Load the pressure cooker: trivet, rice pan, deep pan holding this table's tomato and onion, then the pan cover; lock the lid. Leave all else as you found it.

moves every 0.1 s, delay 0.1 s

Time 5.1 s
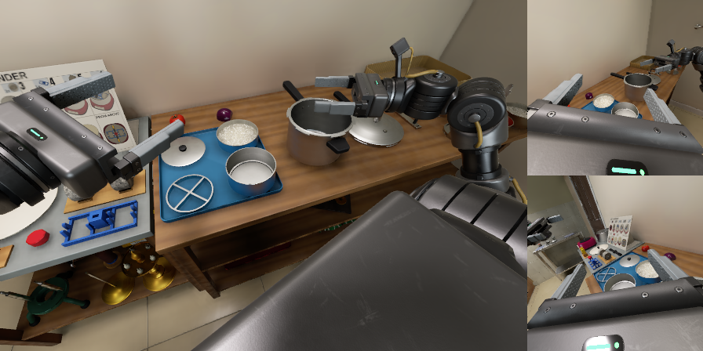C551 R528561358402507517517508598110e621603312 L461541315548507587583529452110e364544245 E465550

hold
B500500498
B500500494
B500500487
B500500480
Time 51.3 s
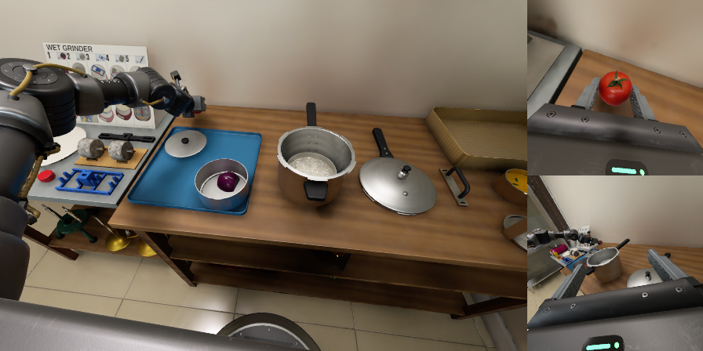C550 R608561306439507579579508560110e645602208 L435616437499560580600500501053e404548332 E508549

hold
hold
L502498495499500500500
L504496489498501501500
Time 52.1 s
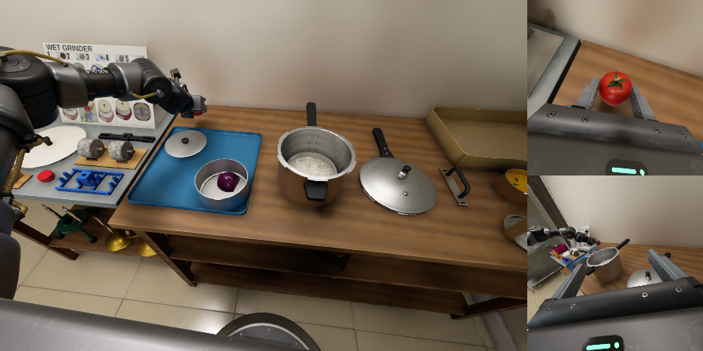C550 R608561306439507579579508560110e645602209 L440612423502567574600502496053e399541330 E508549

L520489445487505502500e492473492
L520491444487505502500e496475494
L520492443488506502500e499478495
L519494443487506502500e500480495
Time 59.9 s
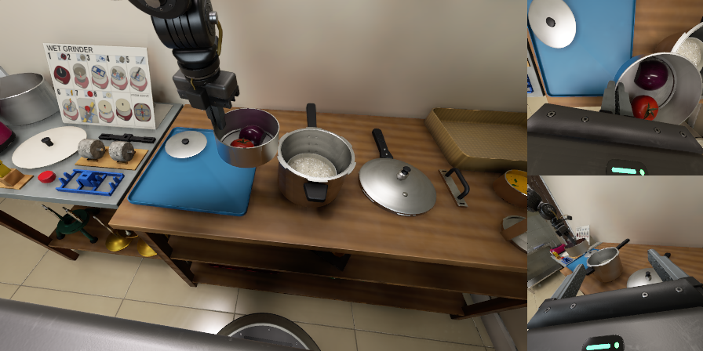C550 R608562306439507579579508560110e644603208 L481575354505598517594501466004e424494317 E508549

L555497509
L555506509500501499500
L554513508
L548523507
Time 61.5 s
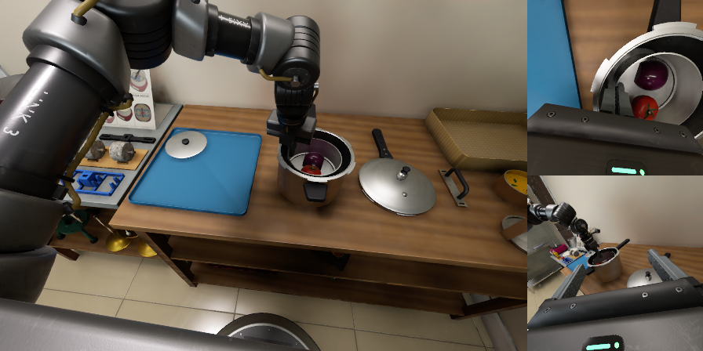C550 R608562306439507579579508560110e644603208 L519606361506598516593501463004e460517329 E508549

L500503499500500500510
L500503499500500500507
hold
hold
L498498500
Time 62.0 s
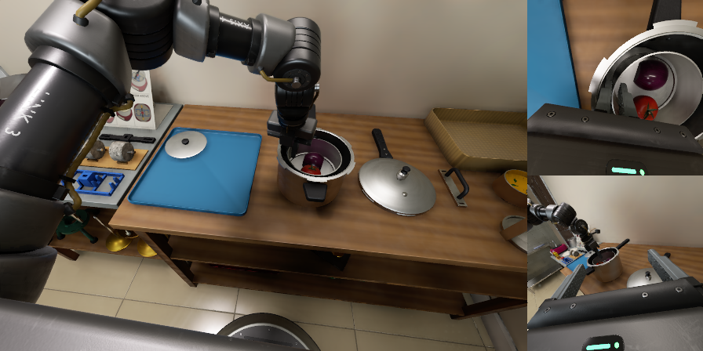C550 R608562306439507579579508560110e644603208 L519607360506598516593501463011e460517329 E508549

L499493500
L500483500501500500500
L499471501502500500500
L497460501503499499532
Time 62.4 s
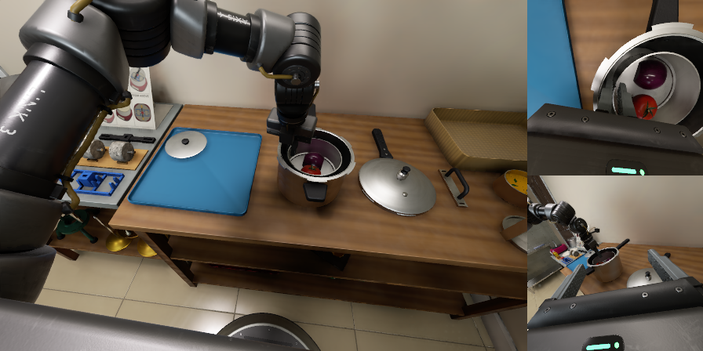C550 R608562306439507579579508560110e644603208 L519602360506598517593501463011e459513327 E508549

L493452503506498499500
L486449506508497498500
L476453509509497498500
L466462512509497497500
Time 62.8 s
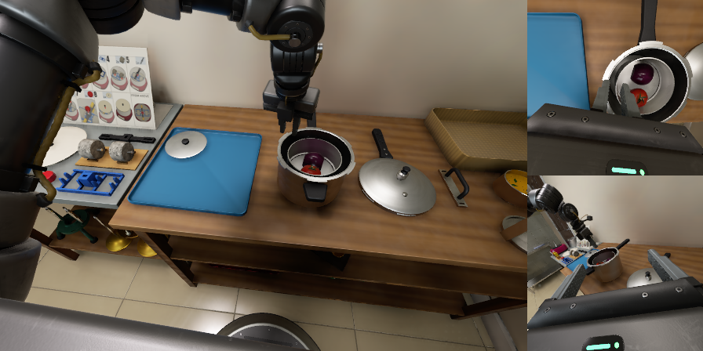C550 R608562306439507579579508560110e644603208 L514582362507596527594502466035e451501322 E508549

L456475516509497497500
L450488518509497498500e451491496
L447500519509497498500e449498497
L447509519509497498500
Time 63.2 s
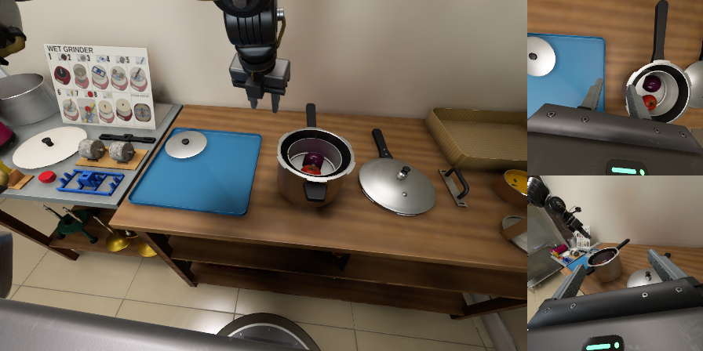C550 R608562306439507579579508560110e644603208 L496573369509591540596503471043e430497320 E508549

L448516518509497498500
L449520518509497497500
L450523518509497497500
L452526517510497498500e456523499
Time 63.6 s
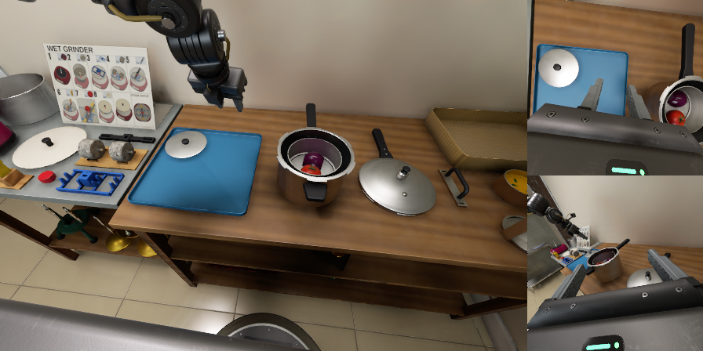C550 R608562306439507579579508560110e644603208 L474580377511585552597502475043e409504320 E508549

L453529517510497498500e458526497
L455529517509497497500e458530496
L455531517509497497500e457535494
L456533517510497498500e460538493
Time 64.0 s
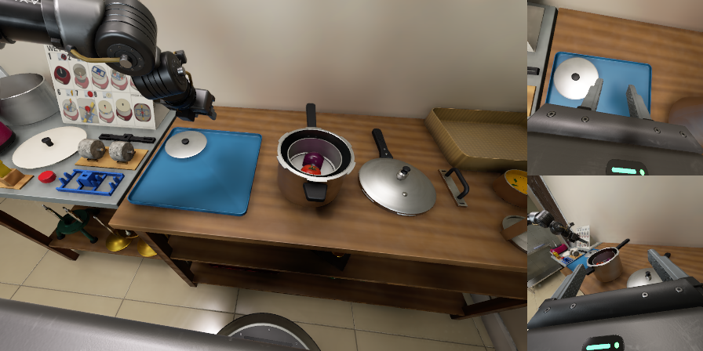C550 R608562306439507579579508560110e644603208 L452594385511575565598502481043e391517319 E508549

L458536517510497498500e460546491
L462536517509497497500e461552489
L466536516509497497500e467547487
L473531513508498498500
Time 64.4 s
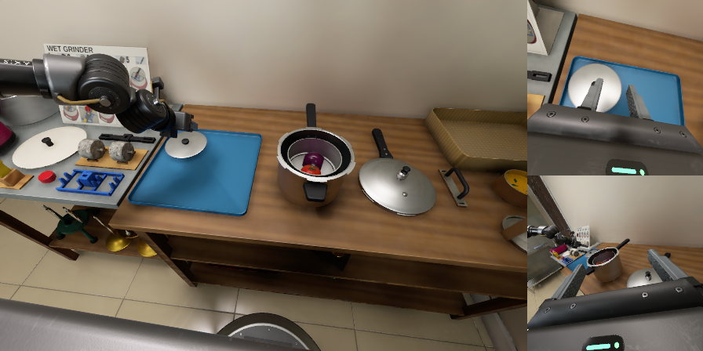C550 R608562306439507579579508560110e644603208 L437608391511567574599501485043e376537314 E508549

L483523509506499499500
L493512506503499499500
hold
hold
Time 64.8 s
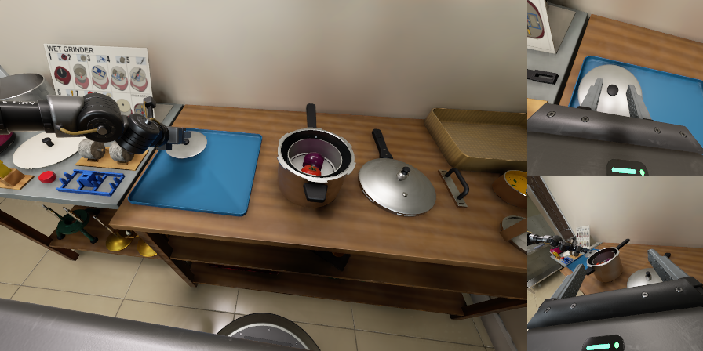C550 R608562306439507579579508560110e644603208 L431616395510562578599500487043e373543313 E508549

hold
L500500500
L500503501
L501508503
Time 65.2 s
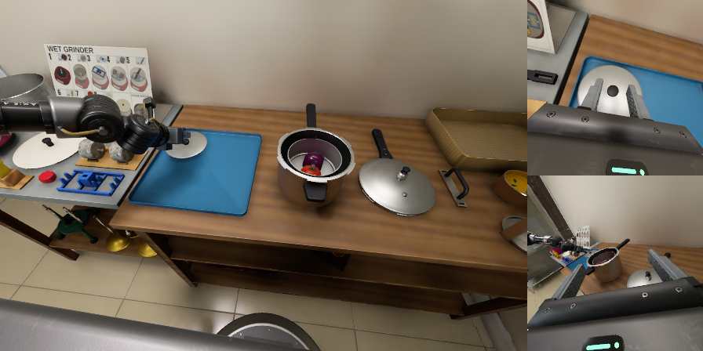C550 R608562306439507579579508560110e644603208 L431617395510561578599500487043e373544313 E508549

L502513505
L502518507
L501518506
L500513504
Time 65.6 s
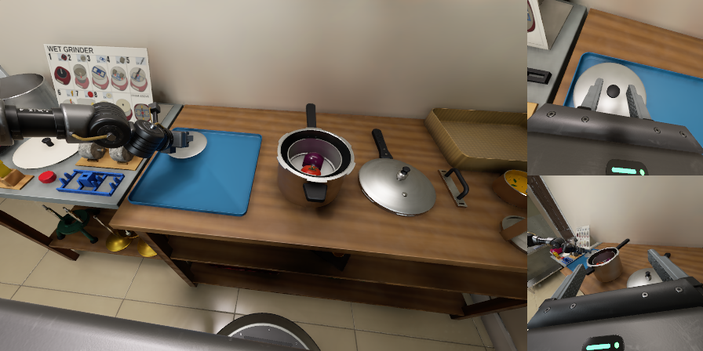C550 R608562306439507579579508560110e644603208 L431623397510562578599500487043e375548315 E508549

L500507502501500500460
L500503501500500500460
L500501501500500500460
L500500500500500500467
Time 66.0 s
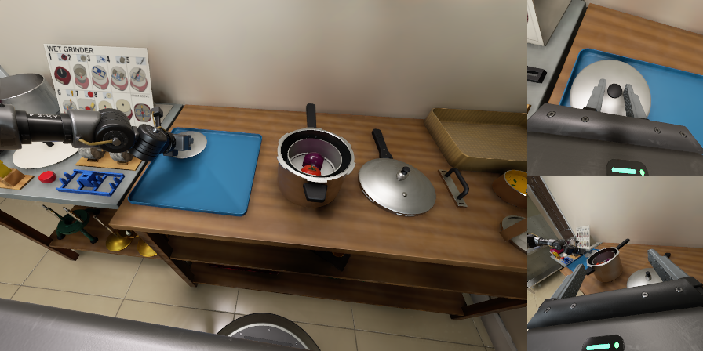C550 R608562306439507579579508560110e644603208 L431625398510561578599500487024e375549316 E508549

hold
L500500500
L500498500e498503497
L500494500e496504498
L500486500
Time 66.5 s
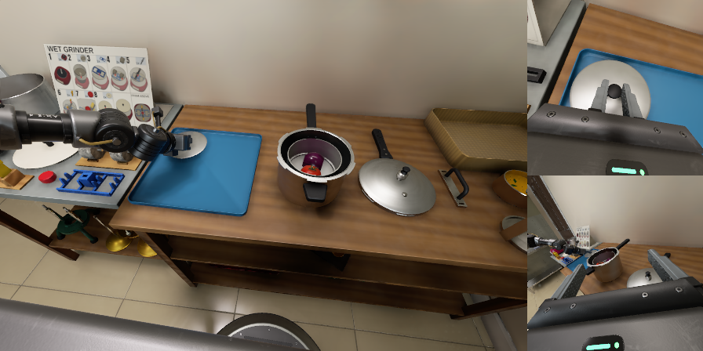C550 R608562306439507579579508560110e644603208 L431625398510561578599500487024e374550315 E508549

L500479500
L500477500
L500482500
L500490500
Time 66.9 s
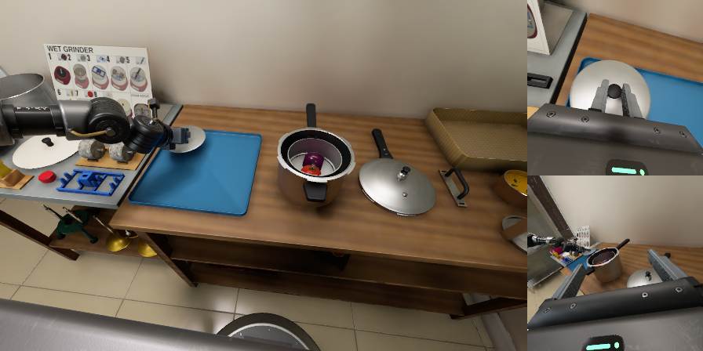C550 R608562306439507579579508560110e644603208 L431617398510561578599500487024e373546314 E508549

L500496500
hold
hold
hold
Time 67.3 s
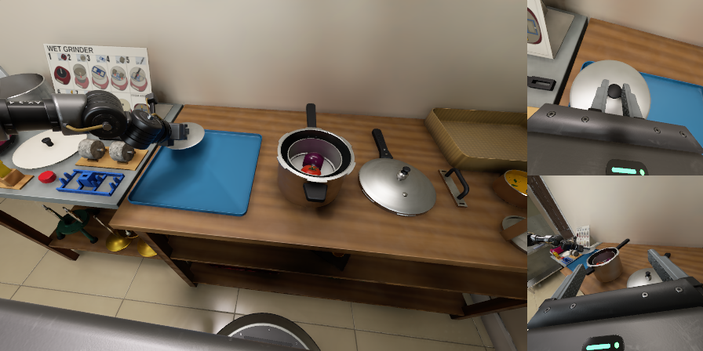C550 R608562306439507579579508560110e644603208 L431615398510561578599500487024e373546313 E508549

R500503504498501499500 L501493499500501500500
R500505508496502499500 L502487499500502500500
R500503506e502501511 L502489499
R500501502e497510518
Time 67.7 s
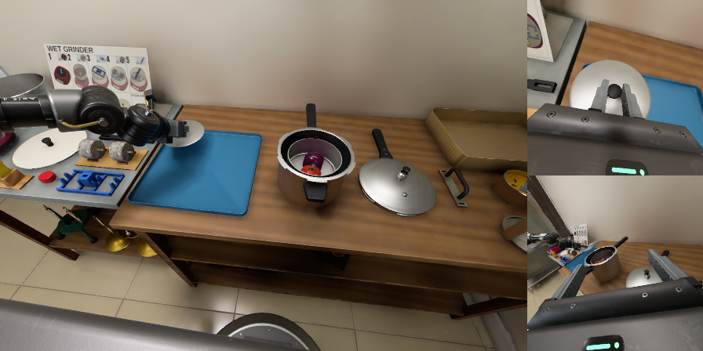C550 R608563308441510580580509559110e645602210 L432612398511561578599500485024e373544313 E508549

Re495513522
Re495512523
R500500500500500499460e495513526 L500499500
R499505509496502498460e502502523 L505486498500502500500
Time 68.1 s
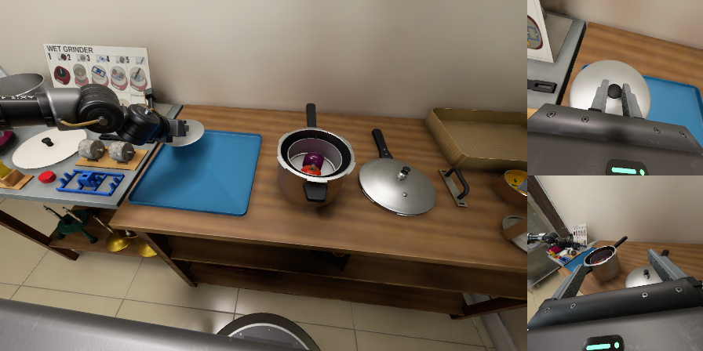C550 R608563308441511580580509559110e643607218 L432611398511561578599500485024e373544313 E508549

R498513523490504497460 L511468496500504500500
R498519532485506495460 L519455492500506500500e503473498
R498522535483507495466 L526452489500506500500e507471500
R498522535483508494500 L532456487500506500500e513471504
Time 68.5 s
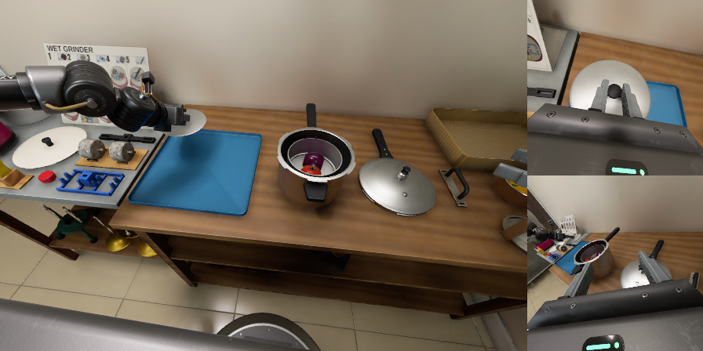C550 R607570320448529580585514551070e650596225 L440595395517561577598500478024e374535312 E508549

R499522535483508494500 L536461486500506500500e516472505
R499520531485507495500 L536468486500506500500e519475507
R500518527486507496500 L534474486500505500500e519478507
R501516524488506496500 L532479487500505500500
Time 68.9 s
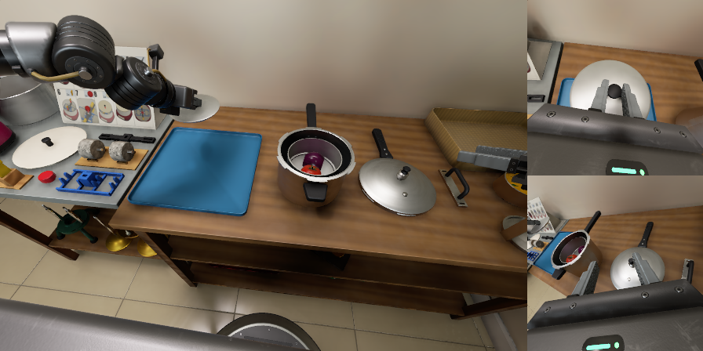C550 R606579333459550576591517538060e657577235 L454581389523561575595500470024e381524315 E508549

R500518526487506496500 L536480486500505500500
R499520531485507495500 L542480483500506500500
R498521534484507494500e486487561 L547480481500506500500
R497522534483507494500e487472553 L550482479500507501500
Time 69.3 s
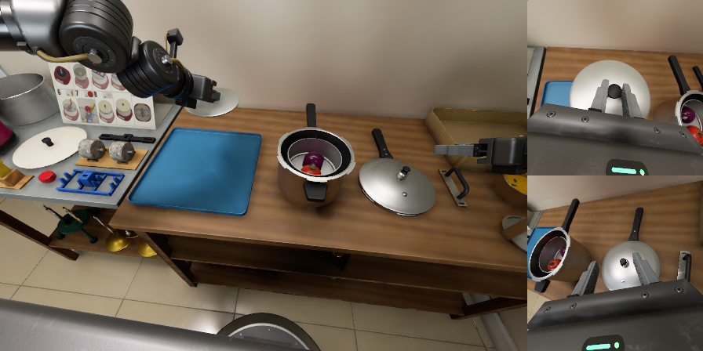C550 R605587346469568567595518526060e653573258 L471573382529561573593501462024e392515318 E508549

R498522533483508494500e486463548 L552484478500507500500
R498522533482509494500e482459548 L554488477500507500500
R499522534482508494500e477460547 L554493478500507500500
R499522534483508494500 L554497478500507500500
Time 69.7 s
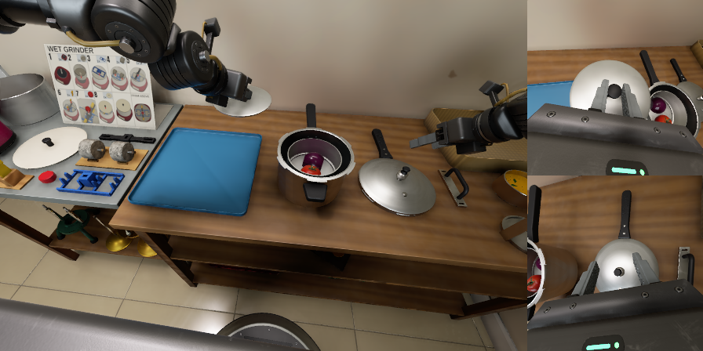C550 R605597360482585550598514511060e646557278 L494568373536561570588501453024e410507322 E508549

R498523533483508494500e463467549 L554501477500507500500e547489506
R497524532482508494500e455468550 L553506477500507500500e548493505
R499522531483508494500e447473549 L552511478500507500500e547500506
R497523528484508494500e439480548 L550519479500507499500e547508507
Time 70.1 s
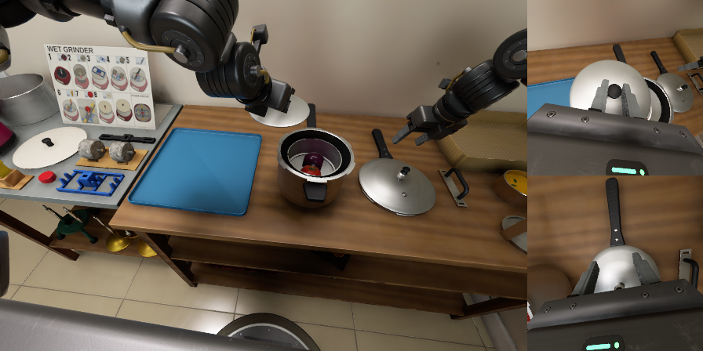C550 R604607375496597525600505495060e627545299 L519572362544562565583501444024e430504325 E508549

R498520523487506495500e440486540 L544528482500507500500
R498514516492504497500e453494528 L538536484500507500500
R499508508496503498500e471499516 L530540486500506500500
R499504503 L519541491500505500500
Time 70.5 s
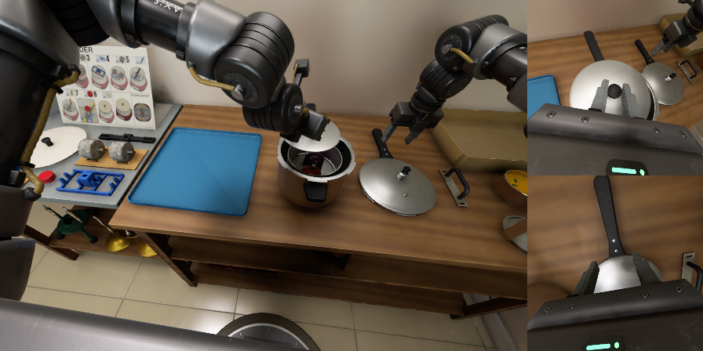C550 R604612381501599514599500490060e608541311 L533585356549562562578502437024e446513329 E508549

L511538494500504500500
L504529497500503499500
L500519499
L499510500
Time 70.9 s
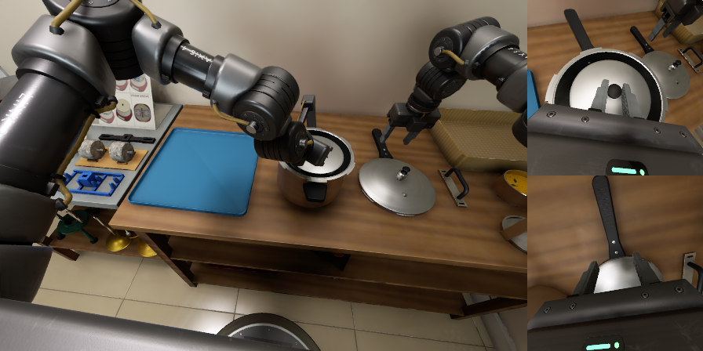C550 R604613381502599514599500489060e607541312 L536598355552562559575501434024e448524333 E508549

L500504500
hold
hold
L500503500500500501516
hold
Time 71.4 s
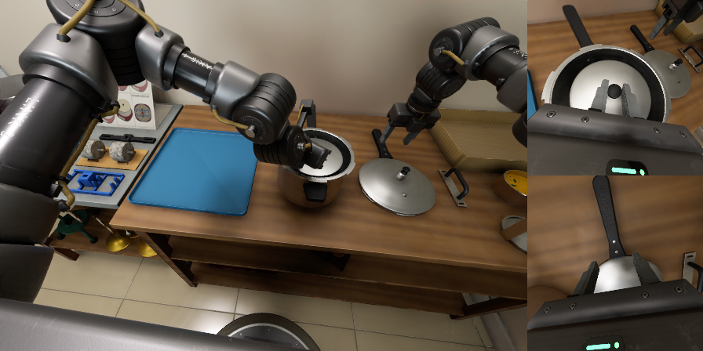C550 R603613381502599514599500489060e607541312 L536598355552561559575501434024e448525334 E508549

hold
hold
hold
R500505500 L499498500
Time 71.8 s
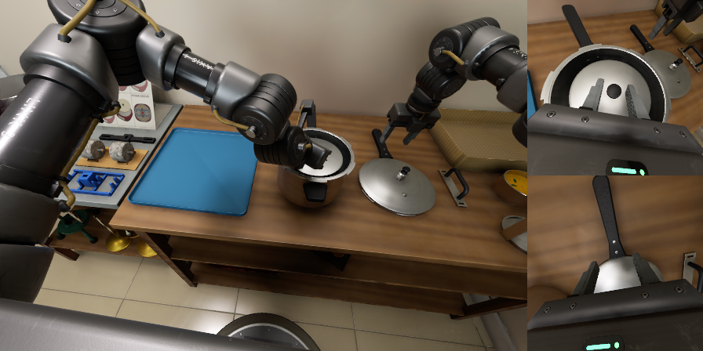C550 R603613381501599514599500489060e607541312 L537599355552561559575501434040e448525334 E508549

R500512501 L498493500
R501522501e500508501 L498481500498499502500
R500530501e500509501 L495469499497498503540
R500530500e499511501 L488460497495497504500
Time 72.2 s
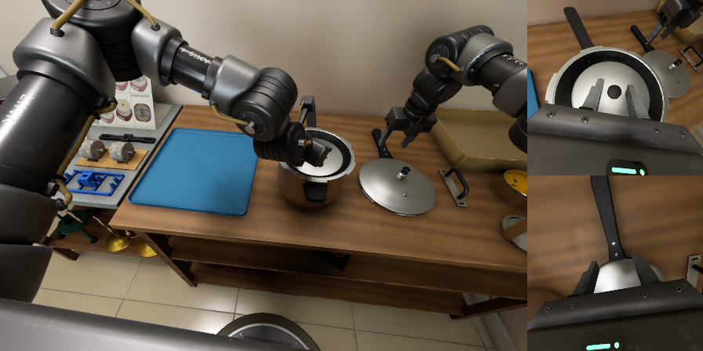C550 R604619381502599514599500489060e607544312 L536593355550563559575501434040e448518331 E508549

R500526500 L479459495494496505500
R500518500 L468468493493495505500
R500510500500500500460 L459481492492495505500
R500504500500500500460 L451499490492496506500e466486493
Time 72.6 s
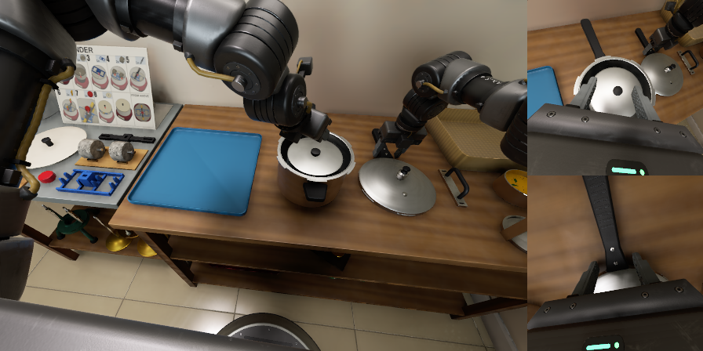C550 R604629382501599514599500489060e606548313 L525578353543571555579500439077e438505326 E508549

R499502500500500500460 L447514490492496506500e466495496
R500501500500500500460 L448525490492495506500
R499501500500500500460 L451531490492495506500
R499501500500500500490 L457533491492496505500
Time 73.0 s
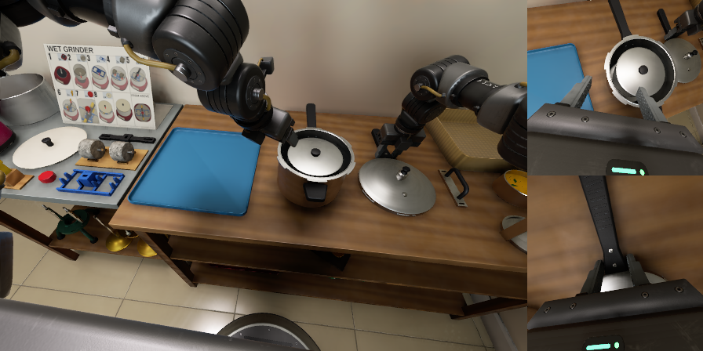C550 R604630382502599514599500489041e607549313 L504585348533580549583500444080e425506325 E508549

R499501500500500500490 L464529493493497504500
R499501500500500500490 L474522495495497504500
R499499500 L484513497
R500482500 L493506498499499501500
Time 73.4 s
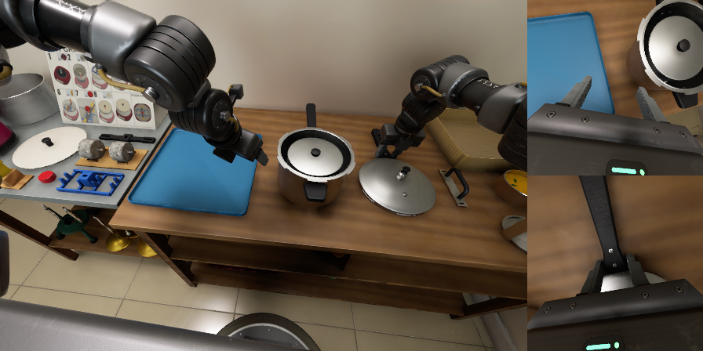C550 R604630382502599514599500490041e607549313 L490596345526586544585500448080e418511327 E508549

R500464500e499472498
R499466499
R499482497
hold
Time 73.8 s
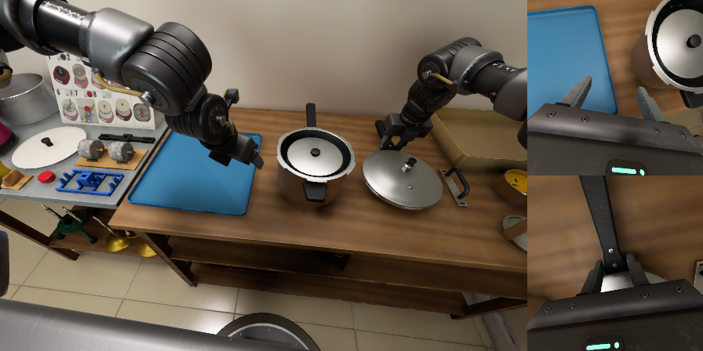C550 R604619382502599515599500489041e608541312 L489596345526586543586500448080e418511327 E508549

hold
R500499498497500501500
R499497497 L500500499
L499500499
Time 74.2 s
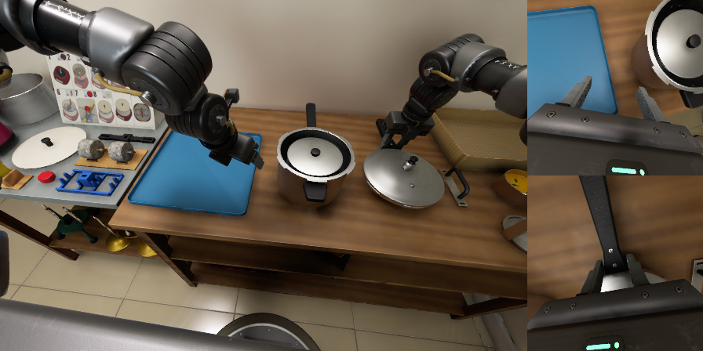C550 R604620382501599514599501489041e606541312 L489596345526586543586500448080e417511326 E508549

hold
hold
R499498498
hold
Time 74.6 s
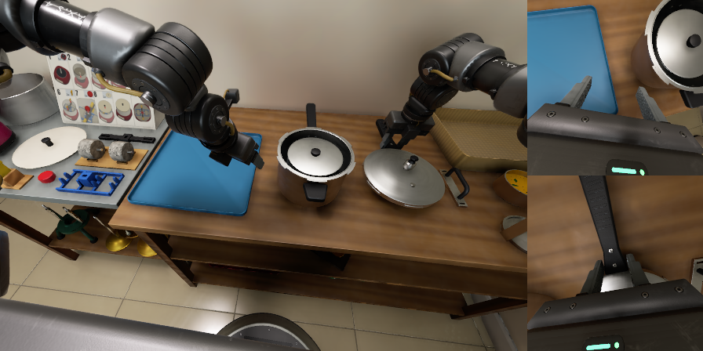C550 R604619382501599514599501489041e607541312 L489596345526586543586500448080e417511326 E508549

R498497497
hold
R499498497
R499498497498500500500
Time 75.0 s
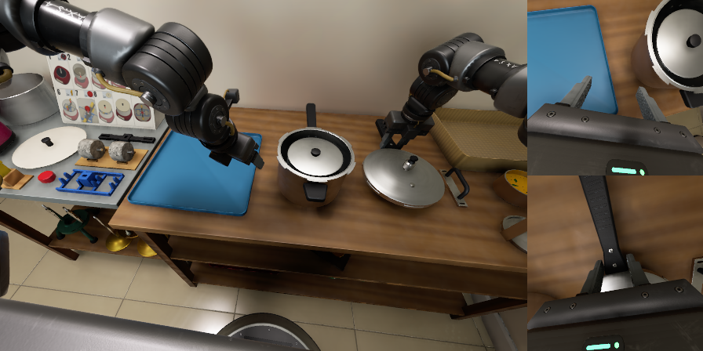C550 R603619382501599514599500489041e607541311 L489596345526586543586500448080e417511327 E508549

hold
R499496498498499500500
R499491498
R497484498498498500500e499488497
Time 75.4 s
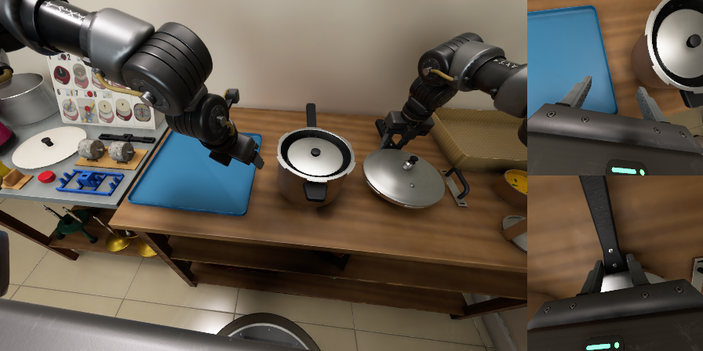C550 R603619381501599514600500490041e607540312 L489596345526586543586500448080e417511326 E508549

R494474498498497500500e497479496
R489465498498495500500e491471497
R482457498498494500500e486468497
R475453498498493500500e481466497
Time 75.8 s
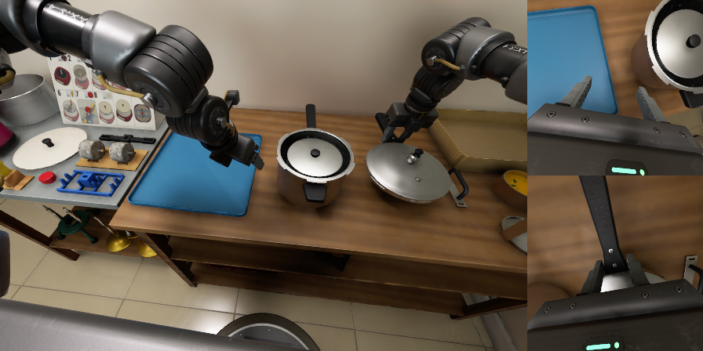C550 R600609381500599514600501496041e605530310 L489597345526586543586500448080e417512327 E508549

R468453499498493500500e476466497
R462457499498492500500e472471499
R455462498498492499500e469474499
R451468499498492499500e466476499
